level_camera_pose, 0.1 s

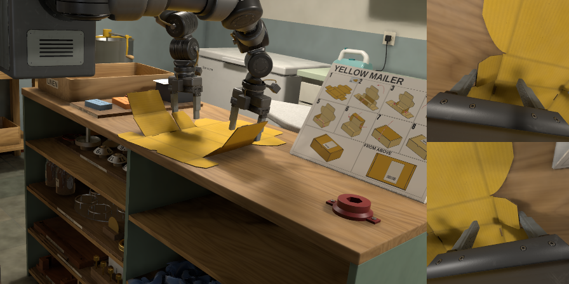R 126 402 1480, -8 99 8, 74 11 -66, 86. L -58 403 1642, 9 99 -8, 74 -12 -66, 85. Base. Camera 454, 2 29 96, 100 -8 0
R531601620492599508574511434086 L486601661509599492574488434085 B500500500

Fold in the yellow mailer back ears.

R528596623481597517572525435066 L489596658519597483572475435066
